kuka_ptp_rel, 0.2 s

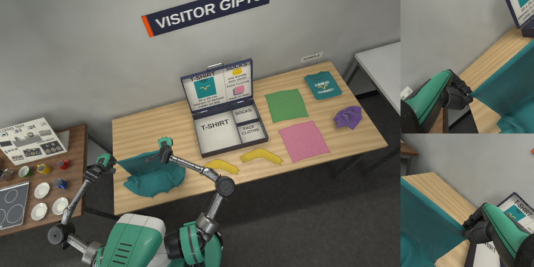R joints 120 49 -81 103 71 -76 49, 607 -141 1069, 17 4 -98, 98 12 18, 0, tips 15 36 125, 21 50 125, 4 52 126, -12 47 122, -28 49 109. L joints 121 55 -82 104 73 -73 43, 605 182 1069, 18 -3 -98, -97 15 -19, 0, tips 14 -39 125, 21 -51 126, 4 -44 124, -12 -47 122, -28 -49 109. Torso joints 160. Base. Camera -26 -415 2270, 48 4 -87, -21 -97 -16

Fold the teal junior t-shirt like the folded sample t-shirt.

R: PTP_REL {A1 0.16, A2 1.40, A3 0.35, A4 1.85, A5 0.31, A6 -0.43, A7 0.39}
L: PTP_REL {A1 1.91, A2 0.60, A3 -1.65, A4 1.69, A5 0.62, A6 0.02, A7 1.30}
SET_base({forward 5.7, left 1.5, turn_left 0.01})
